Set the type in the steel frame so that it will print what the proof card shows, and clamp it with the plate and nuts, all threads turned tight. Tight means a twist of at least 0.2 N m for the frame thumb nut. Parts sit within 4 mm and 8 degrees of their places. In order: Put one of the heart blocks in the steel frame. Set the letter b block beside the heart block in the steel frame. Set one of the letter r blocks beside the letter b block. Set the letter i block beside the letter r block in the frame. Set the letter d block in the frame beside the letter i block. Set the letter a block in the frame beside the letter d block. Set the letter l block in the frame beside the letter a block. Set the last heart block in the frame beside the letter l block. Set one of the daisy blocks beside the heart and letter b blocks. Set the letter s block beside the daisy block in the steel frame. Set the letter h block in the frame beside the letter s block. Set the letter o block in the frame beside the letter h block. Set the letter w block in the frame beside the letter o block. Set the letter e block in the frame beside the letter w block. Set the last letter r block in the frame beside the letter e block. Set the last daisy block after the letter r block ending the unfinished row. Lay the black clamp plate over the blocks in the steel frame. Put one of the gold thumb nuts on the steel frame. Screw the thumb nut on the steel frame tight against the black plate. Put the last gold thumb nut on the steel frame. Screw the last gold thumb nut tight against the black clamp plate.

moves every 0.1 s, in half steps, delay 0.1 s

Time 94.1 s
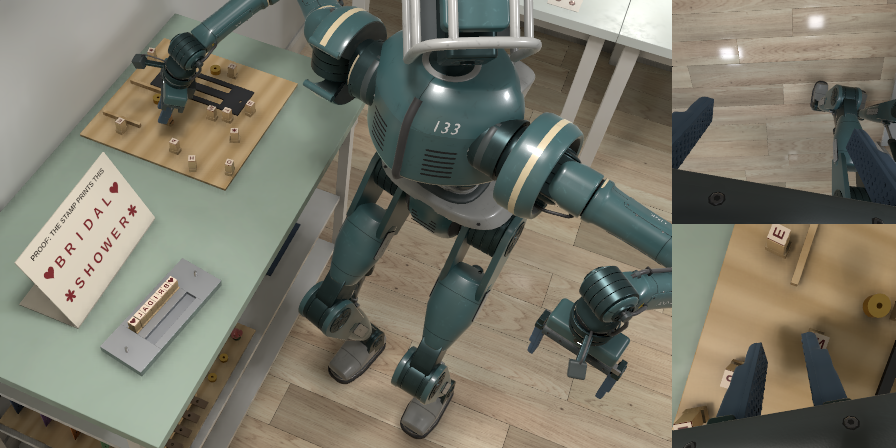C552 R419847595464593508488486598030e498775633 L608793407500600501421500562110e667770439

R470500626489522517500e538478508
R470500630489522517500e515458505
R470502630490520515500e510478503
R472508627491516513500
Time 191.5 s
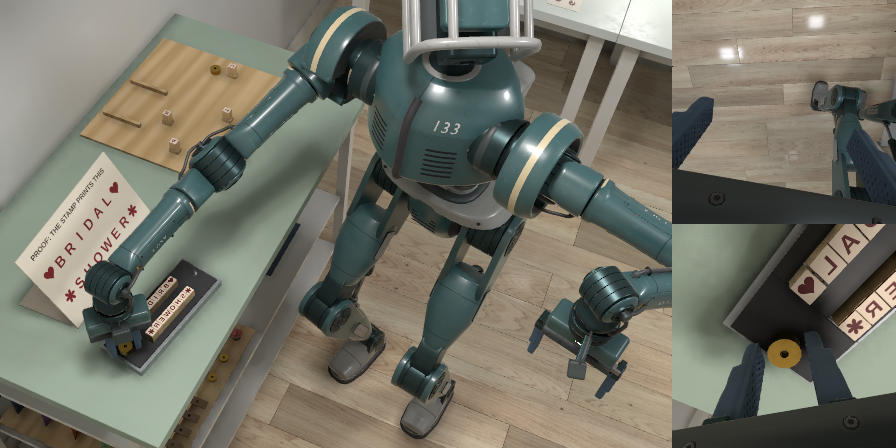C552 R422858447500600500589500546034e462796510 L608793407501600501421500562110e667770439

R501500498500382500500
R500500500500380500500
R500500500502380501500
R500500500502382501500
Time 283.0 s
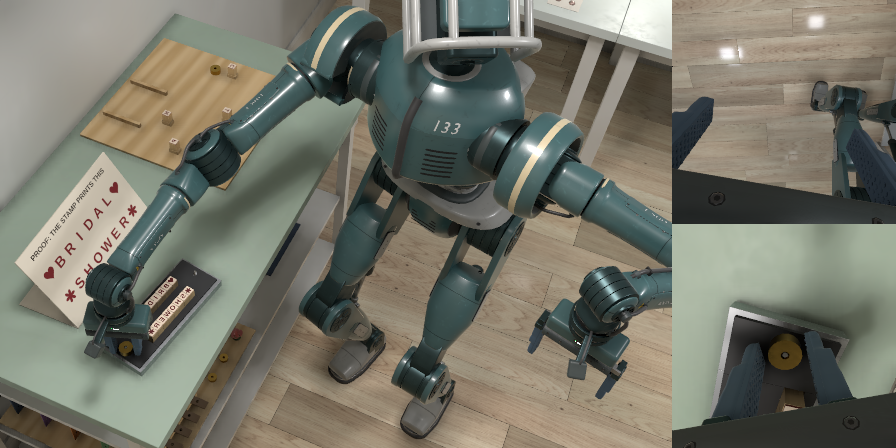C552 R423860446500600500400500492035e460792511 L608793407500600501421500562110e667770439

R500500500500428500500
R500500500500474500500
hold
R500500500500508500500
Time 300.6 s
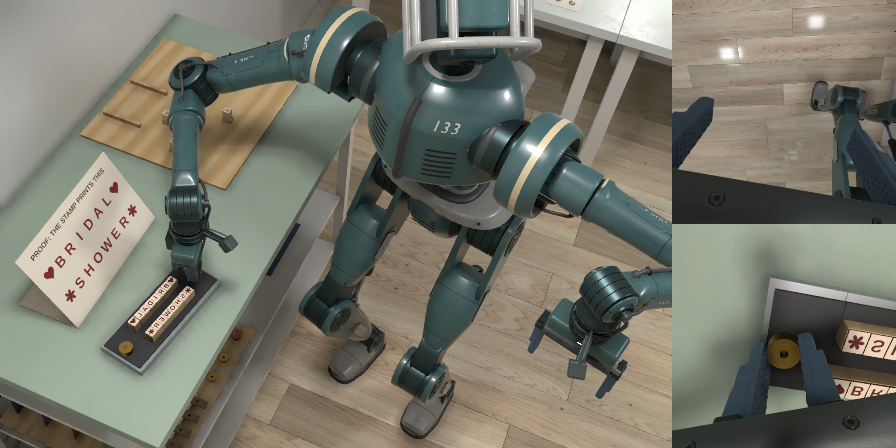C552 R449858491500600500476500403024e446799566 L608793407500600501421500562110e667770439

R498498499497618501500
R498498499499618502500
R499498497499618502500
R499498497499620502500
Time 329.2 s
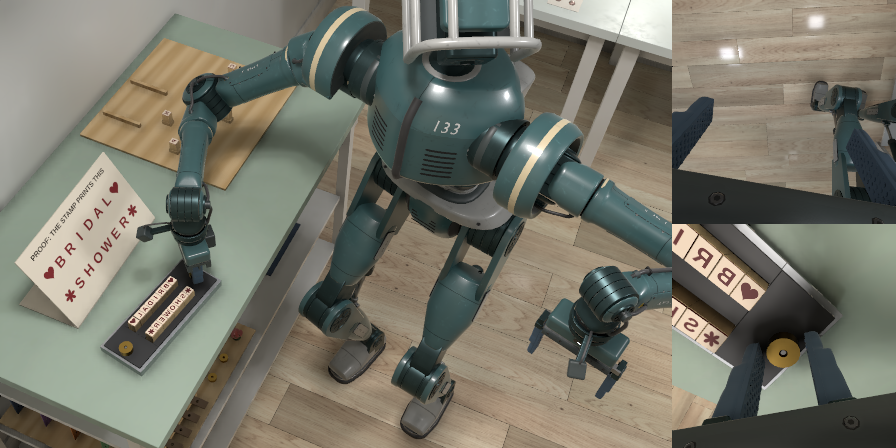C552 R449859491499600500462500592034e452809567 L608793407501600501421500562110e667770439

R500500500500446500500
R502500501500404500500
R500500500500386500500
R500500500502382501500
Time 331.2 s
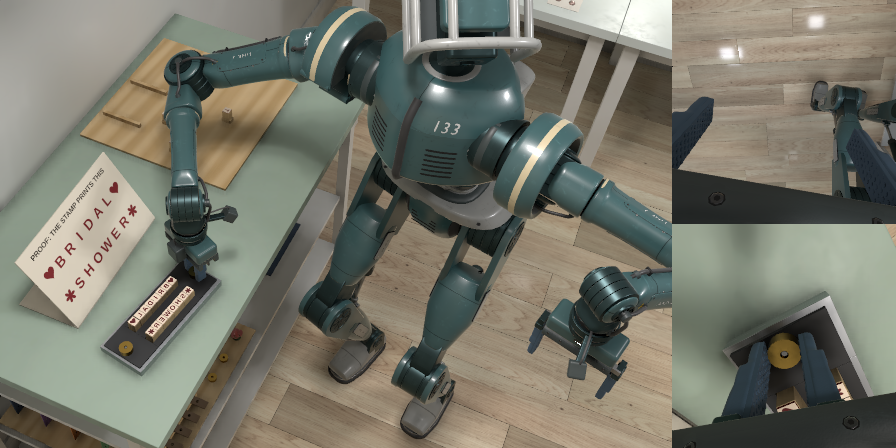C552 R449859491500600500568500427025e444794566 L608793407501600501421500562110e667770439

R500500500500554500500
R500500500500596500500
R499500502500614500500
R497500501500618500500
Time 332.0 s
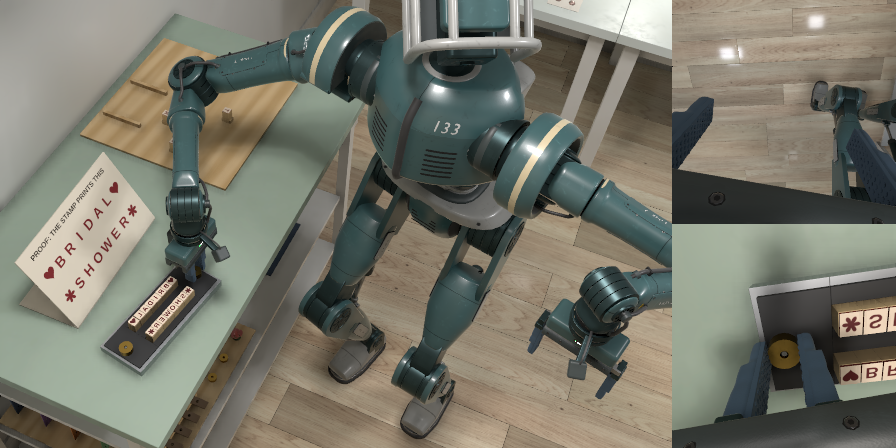C552 R449859491500600500448500414023e445798566 L608793407500600501421500562110e667770439

R500500500500486500500
hold
hold
hold
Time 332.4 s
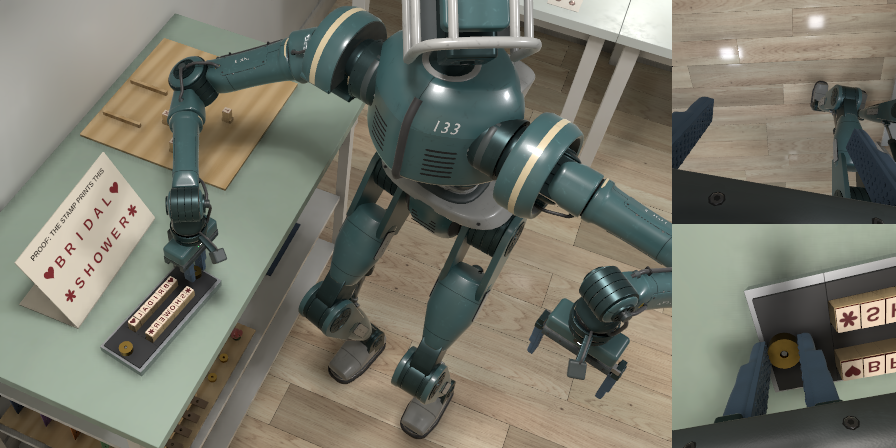C552 R449859491500600500449500414023e446798566 L608793407501600501421500562110e667770439

hold
R500500500500510500500
R500500500502524501500
R500500500502532501500
R500500500500532500500
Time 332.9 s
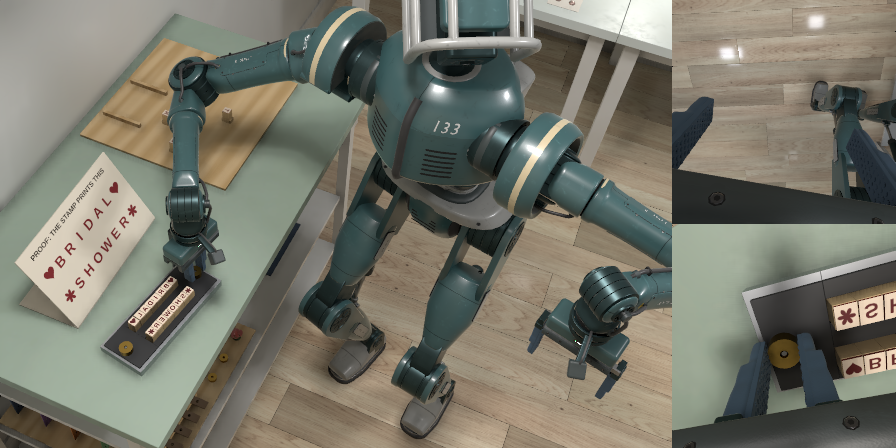C552 R449859491500600500443500418023e446798566 L608793407501600501421500562110e667770439

R500500500500526500500
R500500500500518500500
R500500500500512500500
R500500500500512500500
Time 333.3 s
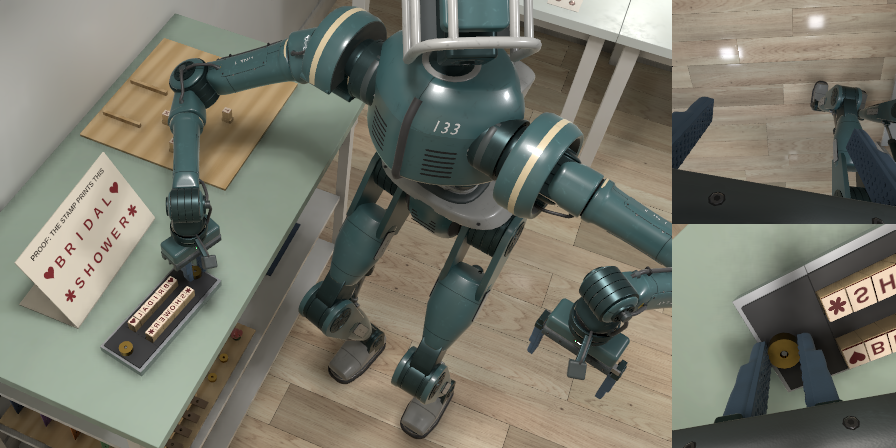C552 R449859491500600500429500430023e446799566 L608793407501600501421500562110e667770439

R500500500500512500500
R500500500500512500500
R500500500500512500500
R500500500500514500500
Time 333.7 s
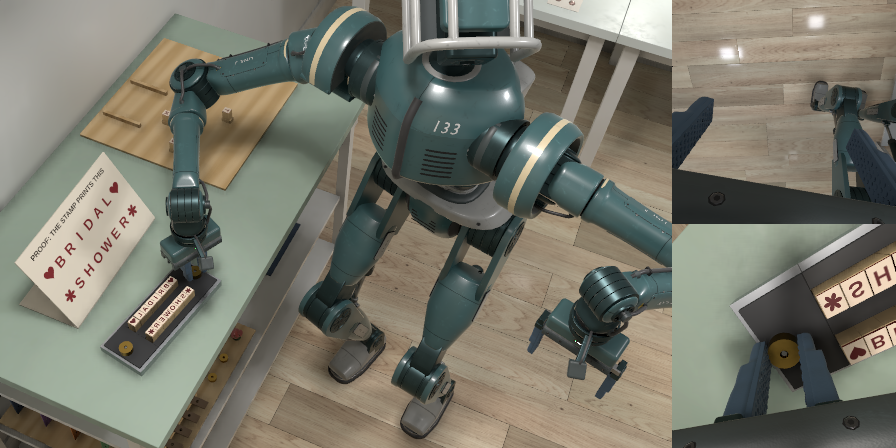C552 R449859491500600500424500435023e446799566 L608793407501600501421500562110e667770439

R500500500500514500500
R500500500500512500500
R500500500500512500500
R500500500500514500500
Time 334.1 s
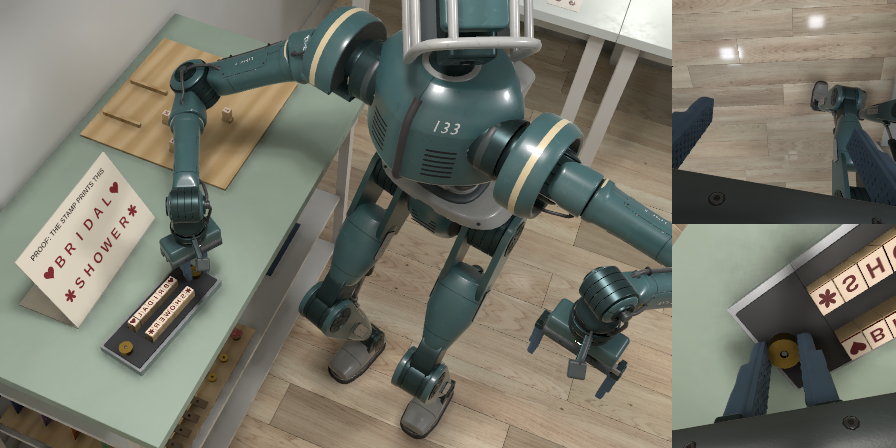C552 R449859491500600500419500441023e446800566 L608793407501600501421500562110e667770439

R500500500500522500500
R500500500500528500500
R500500500500532500500
R500500500499534502500
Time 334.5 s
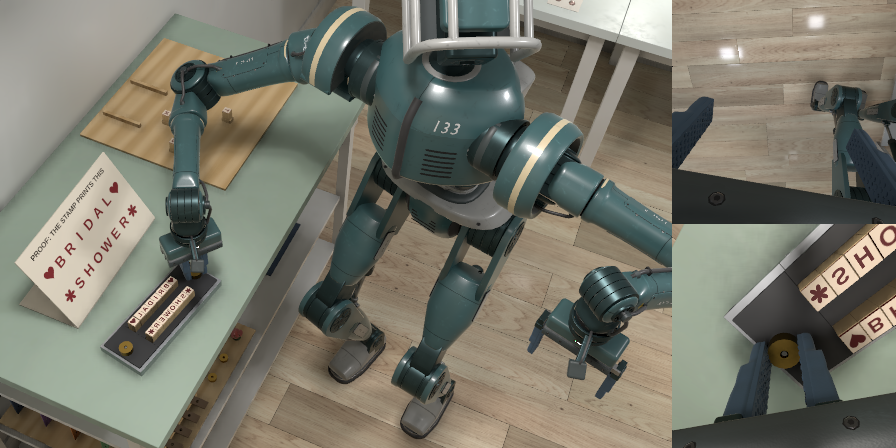C552 R449859491500600500412500453023e447800566 L608793407501600501421500562110e667770439

R500500500499534502500
R502500501500532500500
R502500501500526500500
R502500501500518500500
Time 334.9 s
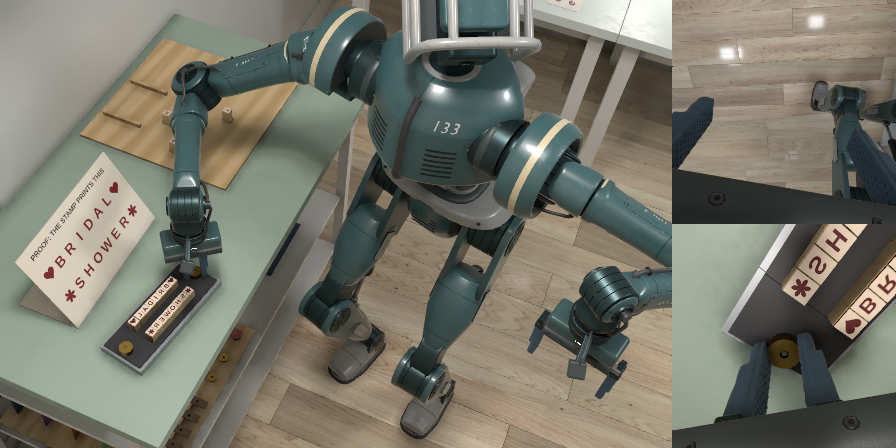C552 R449859491500600500403500474023e447801566 L608793407501600501421500562110e667770439

R500500500500500500500
hold
hold
hold
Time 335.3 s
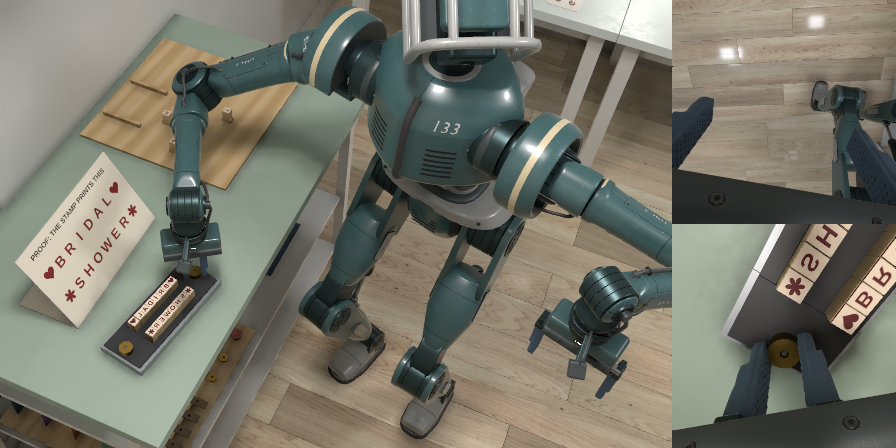C552 R449859491500600500402500478023e447801566 L608793407501600501421500562110e667770439

hold
R500500500500504500500
R500500500500510500500
R500500500500516500500
R500500500500516500500
R500500500500516500500
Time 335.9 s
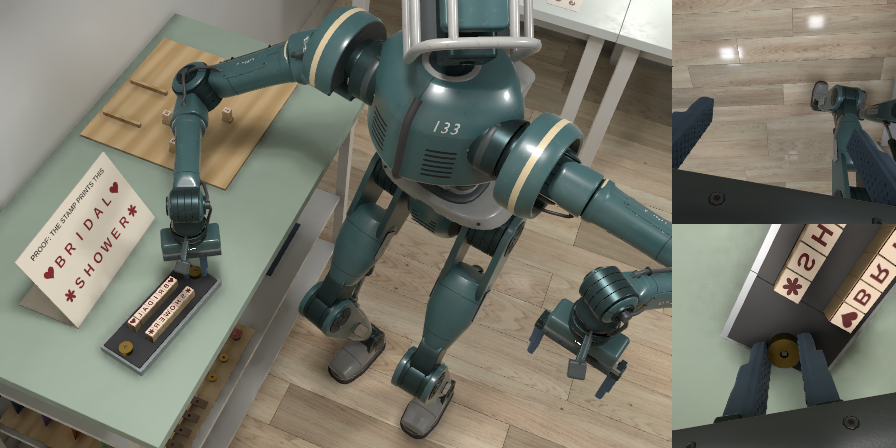C552 R449859491500600500401500483024e447802566 L608793407501600501421500562110e667770439

R500500500500514500500
R500500500500510500500
hold
hold
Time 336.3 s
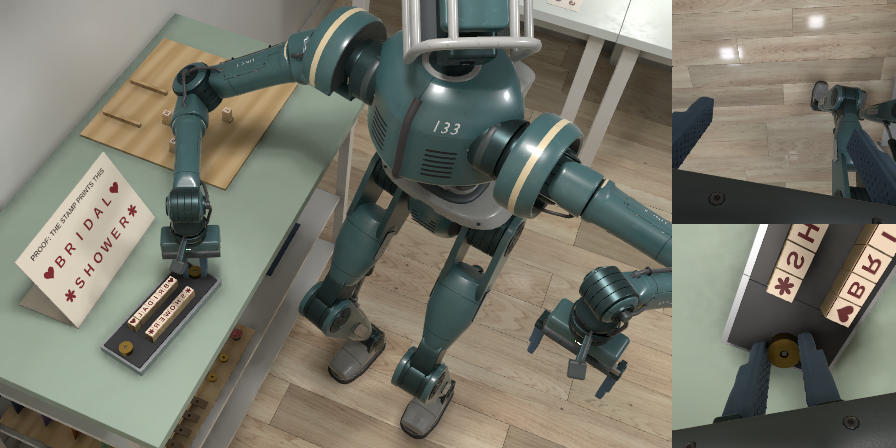C552 R449859491500600500400500491024e447802566 L608793407501600501421500562110e667770439

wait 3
R500502500
hold
hold
R500502500498548499500
R500502500498594499500
R500502500500612500500
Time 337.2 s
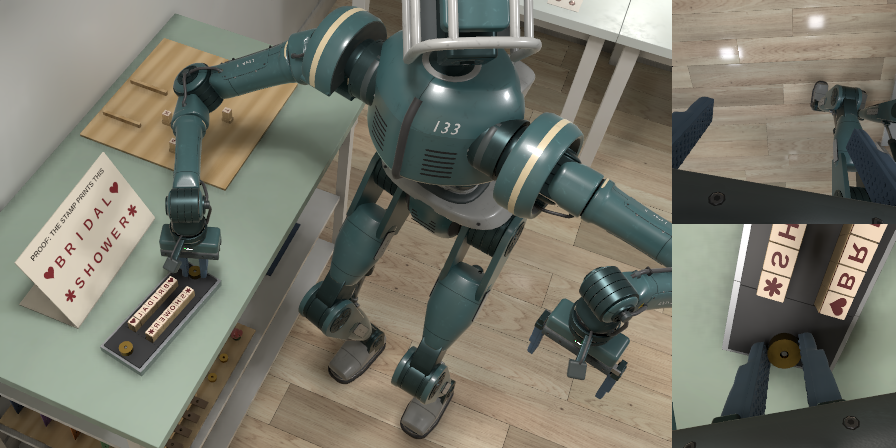C552 R449859491500600500401500514026e448802566 L608793407500600501421500562110e667770439

R500500500500604500500
R503500499500568500500
R503500499499526502500
R501500498500506500500
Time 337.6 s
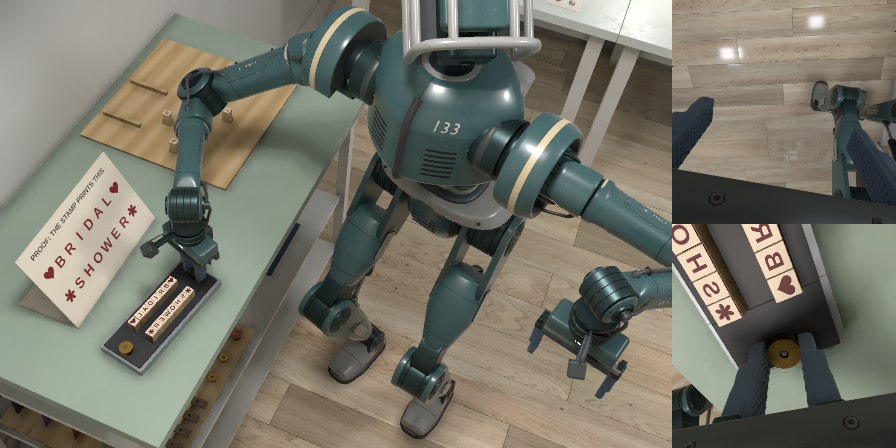C552 R449859491500600500426500568025e449805566 L608793407501600501421500562110e667770439

hold
hold
R503500499500500500519
hold
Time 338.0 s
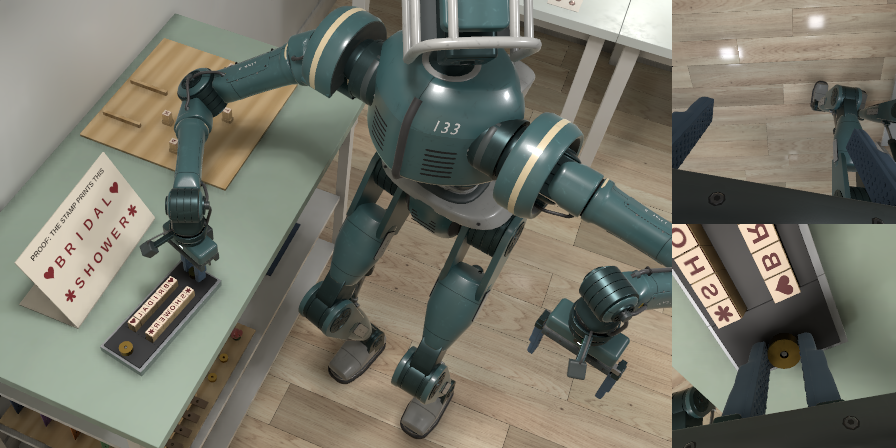C552 R449859491500600500427500568025e449806566 L608793407501600501421500562110e667770439

hold
hold
R498498499
R500482500
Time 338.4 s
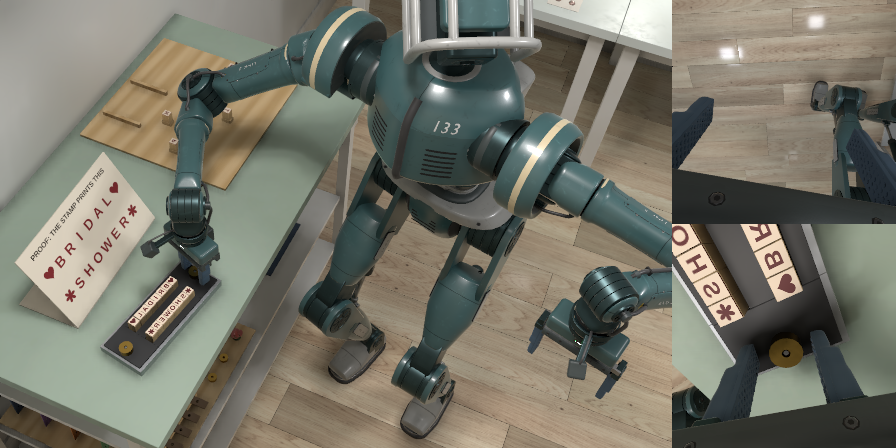C552 R450859491500600500427500568044e449806566 L608793407501600501421500562110e667770439

R500464500500500500540
R500444500500500500540
R502432501500500500540
R511428496500500500540
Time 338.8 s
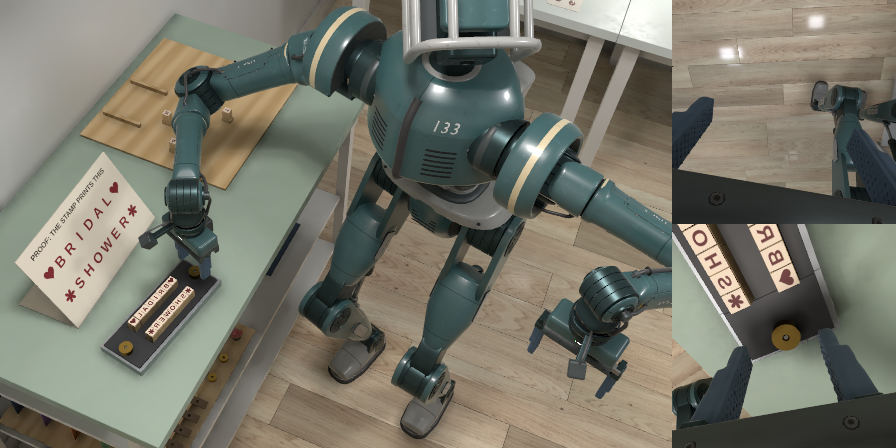C552 R450850491500600500427500568060e448804566 L608793407501600501421500562110e667770439

R520434492500500500540
R531436487500500500536e484468474
R539440484e479456471
R537450485e481460475
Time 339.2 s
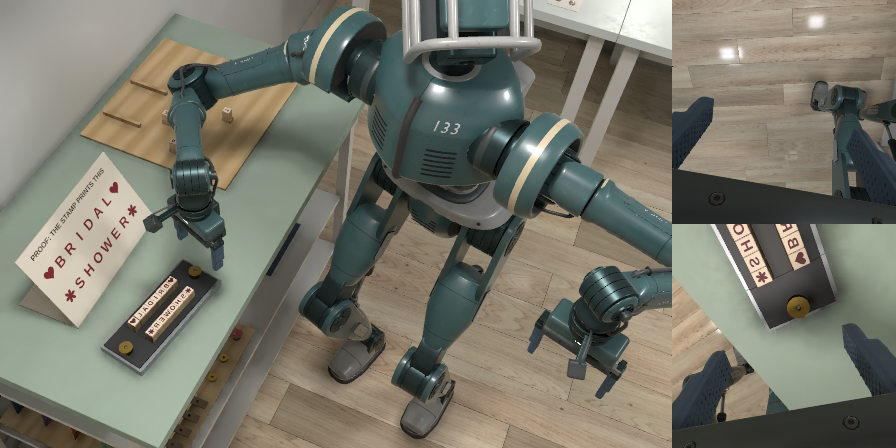C552 R455835488500600499427500568096e446799563 L608793407501600501421500562110e667770439

R529466488e489474477
R517482493e494482486
hold
hold
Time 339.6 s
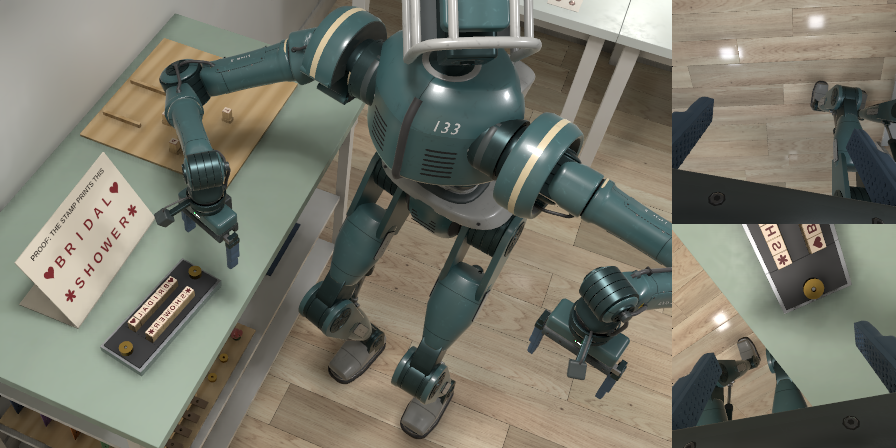C552 R460829486500600500427500568110e443792558 L608793407501600501421500562110e667770439

hold
hold
hold
hold
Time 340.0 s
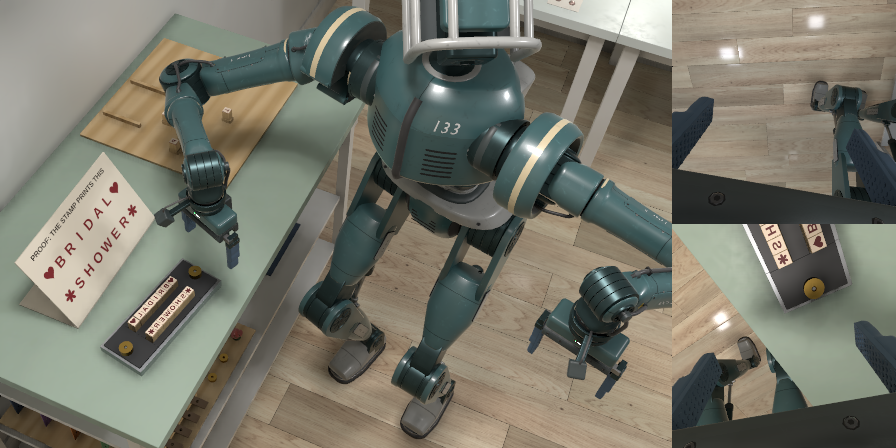C552 R460829486500600500427500568110e443792558 L608793407501600501421500562110e667770439

hold
hold
hold
hold
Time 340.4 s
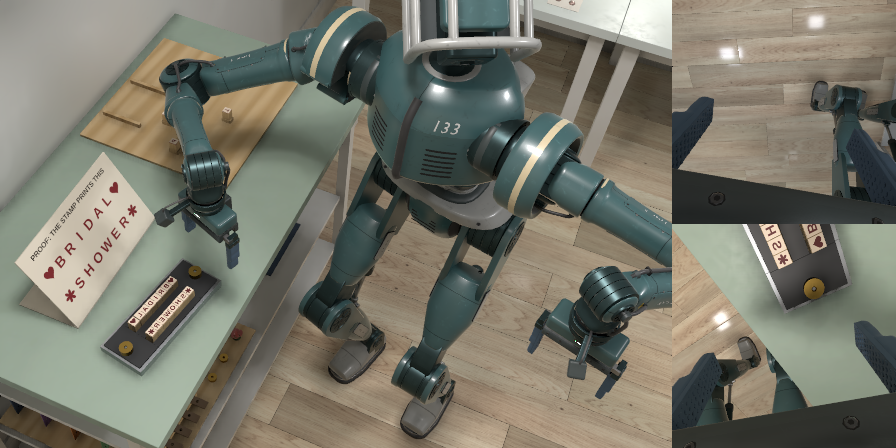C552 R460829486500600500427500568110e443792558 L608793407501600501421500562110e667770439

done
